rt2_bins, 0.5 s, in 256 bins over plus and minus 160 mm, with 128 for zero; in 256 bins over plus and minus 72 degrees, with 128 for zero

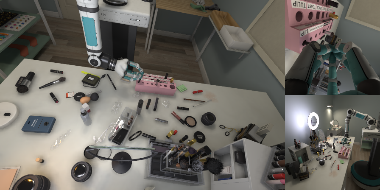R 434 203 133, 1 96 -27, 61 21 76, 5, tips 0 -11 145, 10 -3 144, 6 8 144, -6 8 144, -13 -2 145. Base. Camera 973 160 661, -60 9 -80, -4 99 14

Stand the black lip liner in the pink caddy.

0 128 121 113 128 128 128 255 128 127 128 131 127 129 129 129 129 127 129 129 126 127 130 128 128 128
